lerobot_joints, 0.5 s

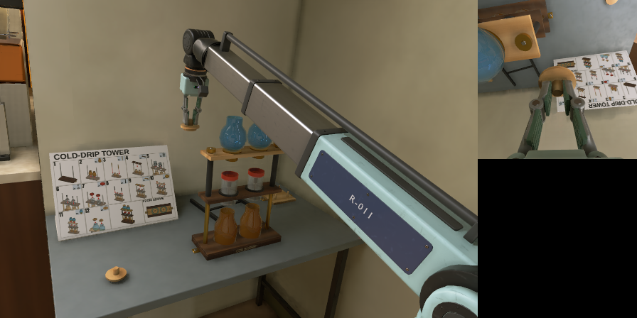R joints -4 109 187 187 -1 -99 9, 878 56 1206, 18 -1 -98, 10 100 1, 16. Torso joints 673. Camera -78 466 1433, 81 -50 -32, -50 -86 9
{"j1.pos": -4.3, "j2.pos": 108.7, "j3.pos": 187.0, "j4.pos": 187.0, "j5.pos": -1.3, "j6.pos": -98.6, "j7.pos": 9.5, "grip.pos": 17, "t1.pos": 673.5}

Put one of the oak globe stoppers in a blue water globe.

{"j1.pos": 3.3, "j2.pos": 114.0, "j3.pos": 181.1, "j4.pos": 181.1, "j5.pos": -0.2, "j6.pos": -104.1, "j7.pos": 2.2, "grip.pos": 0, "t1.pos": 673.4}
